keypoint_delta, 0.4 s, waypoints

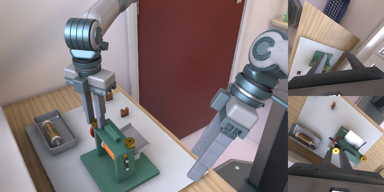R -140 502 592, 0 100 0, 87 0 -48, 27. L 106 441 388, -46 88 -13, -24 -26 -93, 80. Base. Camera 1428, -1 58 82, 100 1 0

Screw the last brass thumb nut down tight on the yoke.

R500500499540499520457500481 L500500499 B500500500
